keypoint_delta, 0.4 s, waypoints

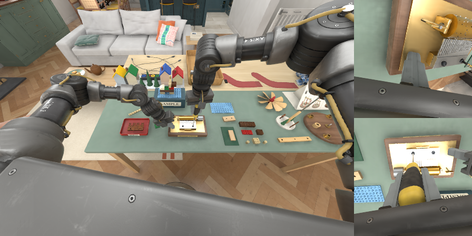R 96 456 371, 0 100 -1, -99 0 -17, 29. L -27 614 376, 48 88 0, 88 -48 0, 0. Base. Head 10 54. Camera 668, 0 81 58, 100 0 0

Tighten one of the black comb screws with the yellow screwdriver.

R500503501464500475534501522 L501506500504498500496502500 B500500500 E499500
